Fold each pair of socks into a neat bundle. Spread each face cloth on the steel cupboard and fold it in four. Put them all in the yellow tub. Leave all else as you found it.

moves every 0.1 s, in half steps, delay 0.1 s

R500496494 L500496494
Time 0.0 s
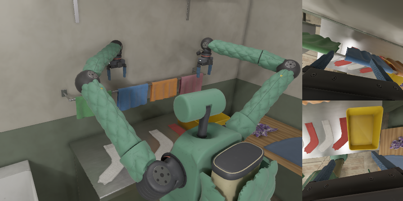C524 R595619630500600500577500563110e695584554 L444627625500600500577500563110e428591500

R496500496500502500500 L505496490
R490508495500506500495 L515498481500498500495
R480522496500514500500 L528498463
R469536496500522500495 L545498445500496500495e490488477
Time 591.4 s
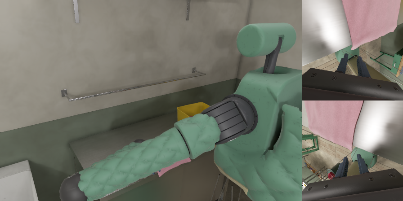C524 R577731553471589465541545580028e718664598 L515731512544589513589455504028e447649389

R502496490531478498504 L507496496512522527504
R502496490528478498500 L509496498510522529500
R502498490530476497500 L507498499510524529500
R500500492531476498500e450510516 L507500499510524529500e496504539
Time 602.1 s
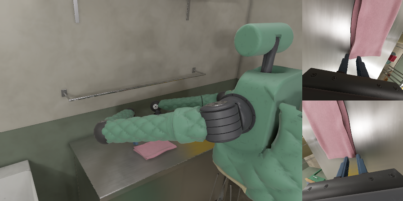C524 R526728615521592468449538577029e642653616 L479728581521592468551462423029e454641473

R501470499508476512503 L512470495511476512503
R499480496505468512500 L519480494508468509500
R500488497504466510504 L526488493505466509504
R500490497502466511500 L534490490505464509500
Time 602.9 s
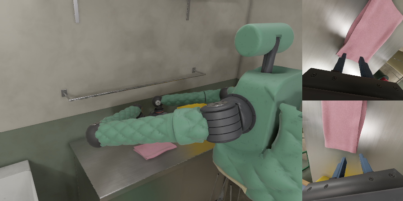C524 R526721615517597482414523546043e646648619 L493721577517598487585479453043e449640462

R505498493501464510503 L549496485505464509503
R500498494501466510500 L544498486505466509500
R499500493501466510500 L539500489504464510500
R498500491502464509500 L534502490502464509500
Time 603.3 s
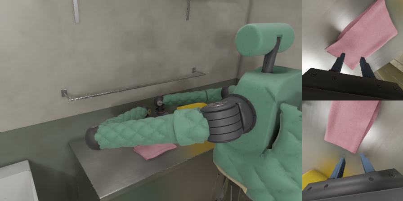C524 R527720614514598486405517526046e647646620 L501720575513599493595486473046e449641460

R493502487501464507505 L533502491503464506506
R485502481498464507500 L534502490503464506500e515522516
R480502478498464507500 L533502489503464506500e515518519
R476502474501466507500 L532502490503464506500e515518519
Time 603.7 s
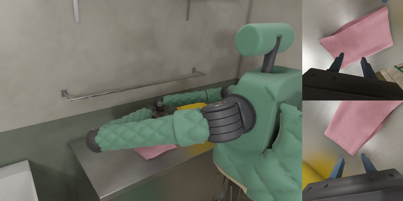C524 R524721611511599489401511499051e647646620 L508720573509600498600491499052e450644459

R471502469501464507506 L532504490504464507506
R466504466498464507500 L532504490504464507500
R463506466498464507500 L530504491503464506500
R460506463501464507500 L529508493503464506500
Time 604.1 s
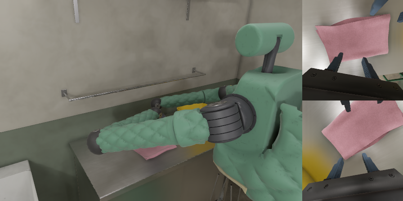C524 R518721605509599492404506473057e642646619 L514721572504600503596495526058e451647460

R456506461501466507507e429508482 L529510493503466506506
R455508460498466507500 L529508493503466506500
R459508462498468507500 L526508493503468506500
R469508469500476506500 L520510492501476504500
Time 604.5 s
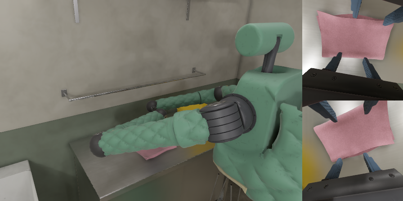C524 R509723597506600493414501449064e633646617 L520722571499600505587499550064e453651461

R481504482501486504500 L513506496503484503500
R492502491501492501500 L507502499501492501500
L504502499
R501500499500500500500
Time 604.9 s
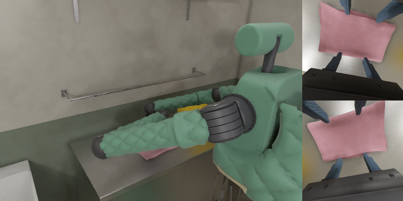C524 R505724594504600494419500441064e628647616 L522723570497600505581499559064e455654461

hold
R500502497
R502508496 L503508497e506502516
R502516496 L503516497
R502528496 L502528496
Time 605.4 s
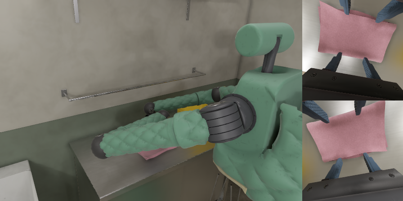C524 R505725594504600494419500441064e628647616 L522724570497600505581500559064e455654461

R502538496 L504540496500498500500
R502546493 L506546495
R502546493 L504546496501498501500
R503532494501498501500 L502532496
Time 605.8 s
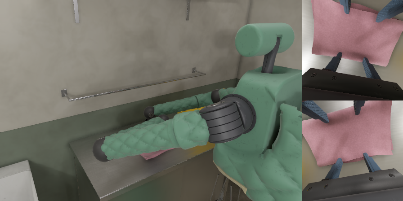C524 R505733593504600494419500441064e628651614 L522733570497600505580500559064e456657461

R502520496 L504522496
L503510497
R500504497
hold
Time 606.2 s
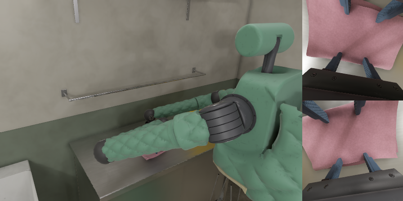C524 R505737593504600494420500440064e628653613 L522737569496600506580500560064e457660460

hold
L501502499
R503506497 L503508500
R503512497 L503514500
R503512497 L501512499
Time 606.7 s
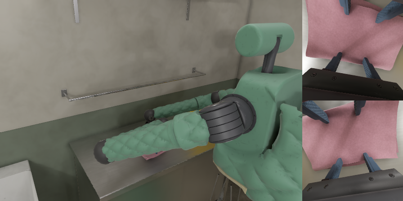C524 R505737593504600494420499440064e628653613 L522737570496600506580499560064e457660460

R501510499
R501508499
hold
L501506499
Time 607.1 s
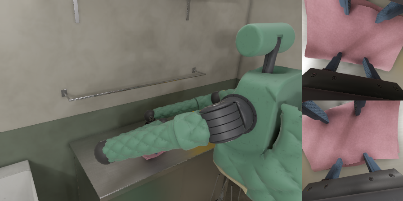C524 R505738593503600494420499440064e628654612 L522738570496600506580499560064e458660460

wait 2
R501506499500500500493 L501506499500500500494
hold
R501504499
hold
R503506497499500499494 L503504497500500500494
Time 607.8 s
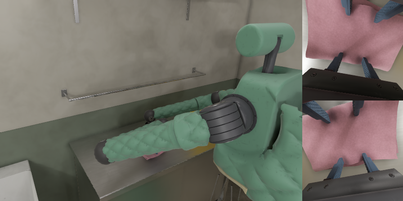C524 R505738593503600494420499440057e628654612 L522738570496600506580499560058e458660460

hold
R503506497500500500494 L503506497500500500494
hold
R503506497500500500495 L503506497500500500494
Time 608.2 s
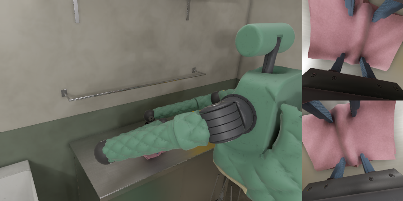C524 R505738593504600494420499440046e628654612 L522738570496600506580499560046e458660460

hold
R501506499500500500493 L503504497500500500494
hold
R501506499500500500495 L501506499500500500494
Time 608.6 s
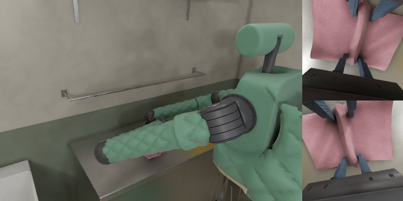C524 R505738593503600494420499440034e628654612 L522738570496600506580499560034e458660460

hold
R503506497500500500493 L503506497500500500494
hold
R501506499500500500495 L503506497499500501494
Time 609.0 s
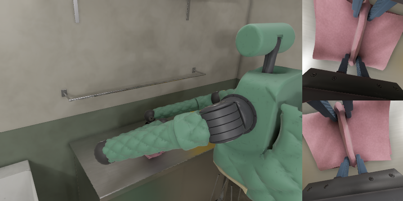C524 R505738593503600494420499440023e628654612 L522738570496600506580499560023e458660460

hold
R501506499500502500491 L501506499500500500491
R501506499500502500491 L501506499500500500491
R503506497501500499494 L503508497500500500494
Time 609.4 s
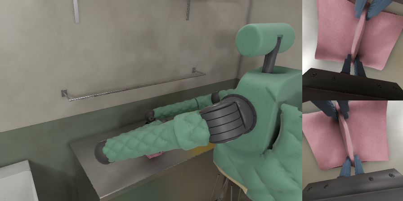C524 R505738593503600494420499440012e628654612 L522738570496600506580500560011e458660460

R503506500500500497494 L503506497500500500494
R503508500499500499495 L502506496500500500495
R501506499500500500495 L502506496500500500495
L503506497
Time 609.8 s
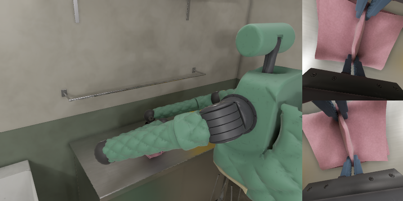C524 R505738592504600493420499441009e628654612 L522738570496600506580500560009e458661460

hold
hold
R503506500
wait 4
R501502499 L501502499
R503496497 L501496499
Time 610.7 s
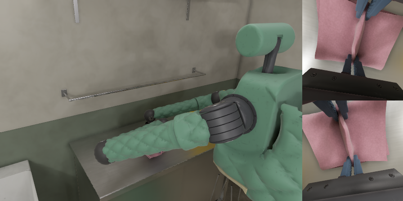C524 R505737592503600494420499441008e628654612 L522738570496600506580499560009e458661460

R503484497 L499482499
R502472496501498499500 L499470499
R499460493 L497460497
R498456491 L497454494
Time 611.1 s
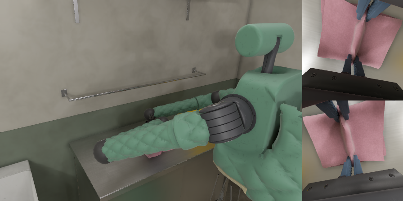C524 R505734592504600494420500440008e628652613 L522734570496600506580500560009e457659460

R493454490 L493454490497500500500
R489454488 L489456488e493480510
R485456487 L486456488500500500500e491478505
R484458485 L486456488e491480502
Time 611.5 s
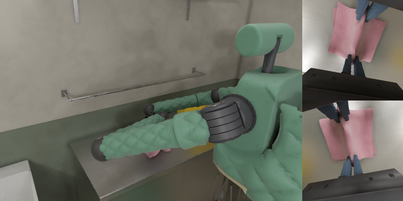C524 R503723590504600494420500440008e626648615 L519723568496600505580500560009e453653458

R482456484 L485458487
R484458485 L484458485
R484462485 L486464485
R486470485 L488470487
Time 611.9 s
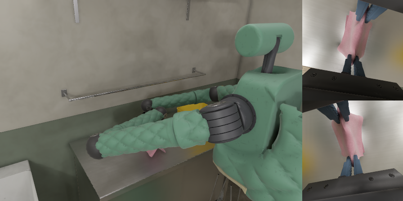C524 R499714587504600494420500440008e622644615 L516714566496600506580499560009e450649455

R490478490 L489480491
R495488494 L495488494
hold
R501500499
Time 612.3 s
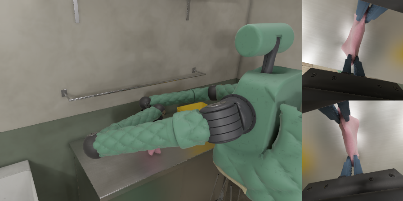C524 R497710586504600494420500440008e620643615 L513710564496600506580500560009e449647453

R501500499
hold
L504500499
hold
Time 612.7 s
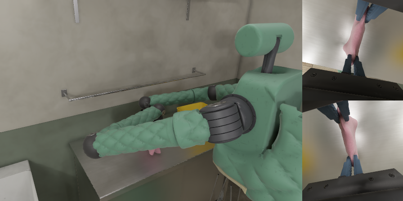C524 R497710586504600494420500440008e620643615 L513710564496600506580500560009e448647453

L506500500
hold
hold
hold
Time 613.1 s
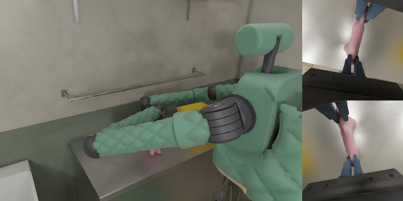C524 R497710586504600494420500440008e620643615 L513710564496600506580500560009e449647453

L504500499
hold
hold
hold
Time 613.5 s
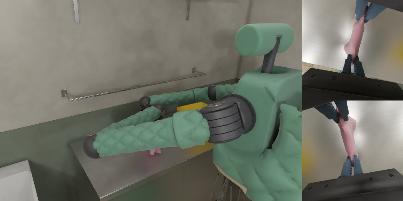C524 R497710586504600494420500440008e620643615 L514710564496600506580500560009e449647453

hold
hold
hold
hold
